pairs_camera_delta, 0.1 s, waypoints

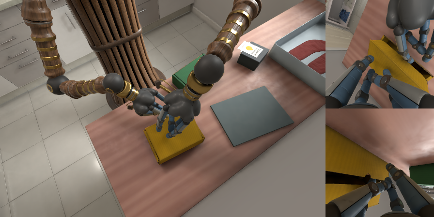R 19 27 804, 77 45 45, 57 -81 -15, 0, tips 0 26 161, 32 5 190, -1 35 190, -33 3 187. L 18 66 664, -39 62 68, -32 -79 53, 0, tips 0 -28 160, 31 -5 189, -1 -36 190, -32 -5 189. Base. Camera 1575, -8 -46 -89

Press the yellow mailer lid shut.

R: position x=+0 y=+1 z=+0 thumb thumb_x=+0 thumb_y=+1 thumb_z=-1 index index_x=+0 index_y=+1 index_z=+0 middle middle_x=+0 middle_y=-2 middle_z=+0 ring ring_x=-1 ring_y=-1 ring_z=+2 | L: position x=-2 y=-1 z=+12 rotation rx=+0.2 ry=-0.8 rz=+0.1 thumb thumb_x=+0 thumb_y=-1 thumb_z=-1 index index_x=+0 index_y=+0 index_z=+0 middle middle_x=+0 middle_y=+2 middle_z=+0 ring ring_x=-1 ring_y=+2 ring_z=+0 | base forward=+0 left=+0 turn_left=+0.0
